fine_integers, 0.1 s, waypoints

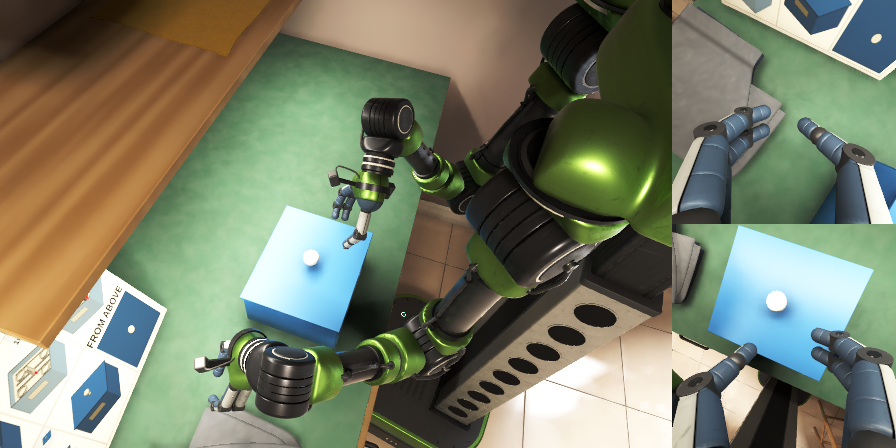R 347 136 214, 20 29 -93, 59 -80 -12, 60, tips 0 -39 145, 12 37 146, -12 38 146. L 398 498 141, 36 31 -88, 64 -77 -1, 30, tips 0 24 145, 12 -23 147, -12 -23 146. Base. Camera 183 618 934, 21 -54 -81, -88 -47 9
34666,13630,21382,-27510,-8814,-4212,5958,0,-3899,14503,1152,3750,14618,-1151,3787,14627,39841,49801,14124,-27117,-9850,-6824,2955,0,2390,14546,1152,-2277,14675,-1152,-2273,14626,0,0,0

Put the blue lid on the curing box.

done
